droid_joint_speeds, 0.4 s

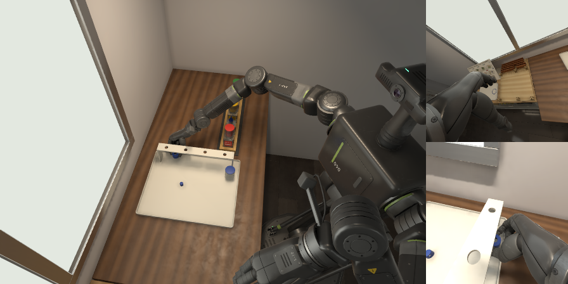R joints 71 63 -107 65 105 -8 35, 566 -478 36, 26 43 -87, 86 -51 0, 15, tips 15 27 124, 15 68 125, 6 45 63, -10 42 56, -22 42 51. L joints 109 39 -54 87 73 -113 40, 480 234 560, 0 0 -100, -100 0 0, 96, tips 15 12 123, 21 -106 124, 4 -106 125, -13 -107 122, -28 -104 102. Torso joints 351. Base. Camera 618 339 1154, -17 -59 -79, -96 28 0

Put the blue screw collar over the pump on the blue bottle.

[0.09, 0.30, 0.11, 0.24, -0.01, -0.17, -0.11, 1.00, 0.000, 0.000, 0.000, 0.000, 0.000, 0.000, 0.000, 0.000, 0.000, 0.000, 0.000, 0.000, 0.000, 0.000, 0.000, 0.00, 0.00, 0.00, 0.00, 0.00, 0.00, 0.00, 0.00, 0.000, 0.000, 0.000, 0.000, 0.000, 0.000, 0.000, 0.000, 0.000, 0.000, 0.000, 0.000, 0.000, 0.000, 0.000, 0.000, 0.000, 0.000, 0.000]
